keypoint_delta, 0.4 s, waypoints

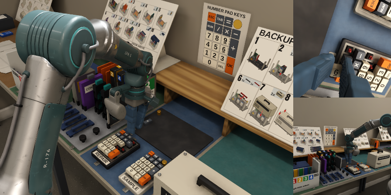R -52 635 733, -9 99 -11, -66 -14 -74, 14. Base. Camera 699, 0 57 82, 100 0 0

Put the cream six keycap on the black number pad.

R464500477503499492554500485 B500500500
